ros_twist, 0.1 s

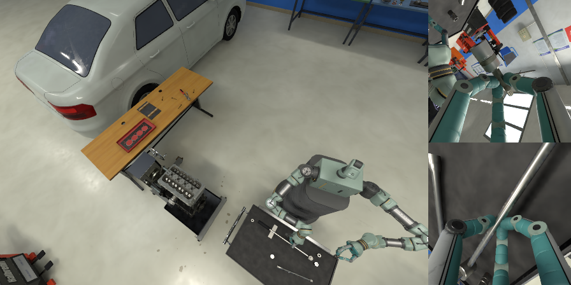R 553 -142 869, 44 -5 -90, -86 27 -43, 5, tips 0 -15 145, 7 6 143, -2 6 145. L 528 78 1093, 66 -75 -4, 75 65 12, 3, tips 0 14 145, 5 -6 143, -4 -6 145. Base. Camera 726 -582 2515, -43 -25 -87, -37 92 -9

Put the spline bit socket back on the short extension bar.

right_twist: {linear: {x: 0.001, y: 0.006, z: -0.036}, angular: {x: -0.10, y: 0.06, z: 0.01}}
right_gripper: {position: 0.035}
right_thumb: {thumb_x: 0.000, thumb_y: 0.000, thumb_z: 0.000}
right_index: {index_x: 0.000, index_y: 0.000, index_z: 0.000}
right_middle: {middle_x: 0.000, middle_y: 0.000, middle_z: 0.000}
left_twist: {linear: {x: -0.025, y: 0.191, z: -0.047}, angular: {x: -0.33, y: 0.16, z: 0.02}}
left_gripper: {position: 0.036}
left_thumb: {thumb_x: 0.000, thumb_y: 0.000, thumb_z: 0.000}
left_index: {index_x: 0.000, index_y: 0.000, index_z: 0.000}
left_middle: {middle_x: 0.000, middle_y: 0.000, middle_z: 0.000}
cmd_vel: {linear: {x: 0.000, y: 0.000}, angular: {z: 0.00}}
